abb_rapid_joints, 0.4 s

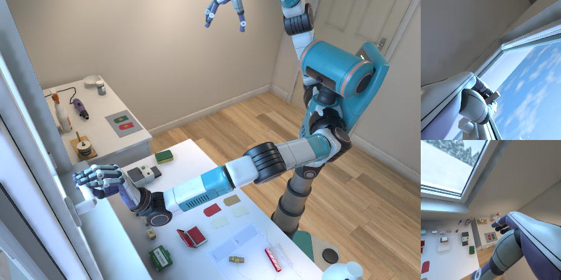R joints 154 -5 -104 37 -62 101 -139, 443 52 1622, 0 0 -100, 100 0 0, 93, tips 15 -10 122, 21 103 119, 4 105 123, -13 105 119, -28 101 98. L joints -64 138 10 46 -28 -74 152, 692 616 1433, 73 62 28, 1 41 -91, 9, tips 17 -46 118, 21 -72 124, 3 -69 125, -13 -70 122, -28 -66 108. Torso joints 507. Camera 366 976 1947, 8 -74 -66, -99 -15 5
T_ROB_R: MoveAbsJ [153.9,-4.6,-103.9,37.3,-61.9,101.1,-138.6], vmax, fine, tool0;
T_ROB_R: g_MoveTo 93.1;
T_ROB_R: Set_thumb [14.8,-9.7,122.0];
T_ROB_R: Set_index [21.3,103.4,119.1];
T_ROB_R: Set_middle [3.9,105.1,122.9];
T_ROB_R: Set_ring [-12.6,105.4,119.5];
T_ROB_R: Set_little [-28.4,101.5,98.4];
T_ROB_L: MoveAbsJ [-64.2,138.1,10.1,46.4,-28.0,-74.2,152.4], vmax, fine, tool0;
T_ROB_L: g_MoveTo 9.4;
T_ROB_L: Set_thumb [16.5,-45.9,117.8];
T_ROB_L: Set_index [20.9,-71.5,123.7];
T_ROB_L: Set_middle [3.3,-69.0,125.5];
T_ROB_L: Set_ring [-13.2,-69.9,121.9];
T_ROB_L: Set_little [-27.9,-66.1,108.2];
Set_torso [506.7];

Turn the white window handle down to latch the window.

T_ROB_R: MoveAbsJ [153.9,-4.5,-103.9,37.3,-61.9,101.1,-138.6], vmax, fine, tool0;
T_ROB_L: MoveAbsJ [-63.2,132.8,5.0,46.9,-43.0,-69.2,153.4], vmax, fine, tool0;
T_ROB_L: g_MoveTo 0.0;
T_ROB_L: Set_thumb [20.3,-69.3,102.0];
T_ROB_L: Set_index [20.1,-41.9,115.9];
T_ROB_L: Set_middle [4.6,-48.6,117.9];
T_ROB_L: Set_ring [-11.9,-54.4,117.8];
T_ROB_L: Set_little [-27.9,-60.4,107.5];
